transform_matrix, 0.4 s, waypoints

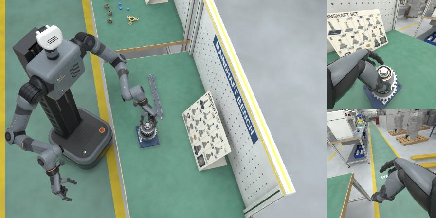R 514 -502 243, 62 25 -74, 29 -95 -8, 48, tips 17 2 124, 28 90 125, 6 44 75, -13 40 66. L 623 80 161, 14 -56 -82, -92 -37 9, 41, tips 18 -7 124, 27 -86 125, 6 -44 68, -13 -41 61. Base. Camera 1062 -663 1922, -21 44 -87, 85 52 6
right matrix: 0.728 0.293 0.620 0.514 0.169 -0.953 0.252 -0.502 0.665 -0.079 -0.743 0.243; gripper: 0.048; thumb: 0.017 0.002 0.124; index: 0.028 0.090 0.125; middle: 0.006 0.044 0.075; ring: -0.013 0.040 0.066
left matrix: 0.357 -0.923 0.143 0.623 -0.743 -0.373 -0.556 0.080 0.566 0.092 -0.819 0.161; gripper: 0.041; thumb: 0.018 -0.007 0.124; index: 0.027 -0.086 0.125; middle: 0.006 -0.044 0.068; ring: -0.013 -0.041 0.061
base: 0.000 0.000 0.000

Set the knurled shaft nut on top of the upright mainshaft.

right index: 0.027 0.091 0.125; ring: -0.013 0.041 0.066
left matrix: 0.357 -0.923 0.143 0.622 -0.743 -0.373 -0.556 0.083 0.566 0.092 -0.819 0.174; gripper: 0.042; thumb: 0.017 -0.006 0.124; middle: 0.006 -0.044 0.074; ring: -0.013 -0.040 0.067
